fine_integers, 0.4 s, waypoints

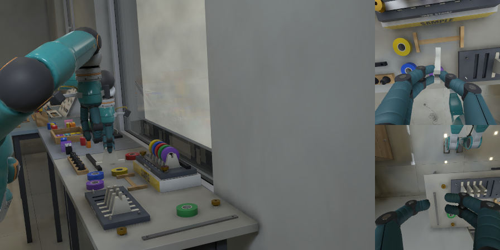R 357 -256 263, 0 0 -100, 0 100 0, 25, tips 0 -22 130, 12 20 130, -12 20 130. L 481 199 139, 0 3 -100, -15 -99 -3, 6, tips 0 11 145, 12 -12 147, -12 -11 146. Base. Camera 181 -1313 487, 36 91 -18, 92 -38 -6
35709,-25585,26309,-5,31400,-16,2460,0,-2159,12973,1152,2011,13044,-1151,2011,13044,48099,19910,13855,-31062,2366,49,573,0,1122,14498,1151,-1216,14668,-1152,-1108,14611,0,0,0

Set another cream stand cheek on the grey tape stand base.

35713,-25596,26310,-2,31395,-6,2461,0,-2150,12975,1152,1951,13071,-1151,1951,13071,44810,7016,11379,-31099,878,-56,0,0,-801,13505,1151,578,13874,-1151,347,13980,12,18,0
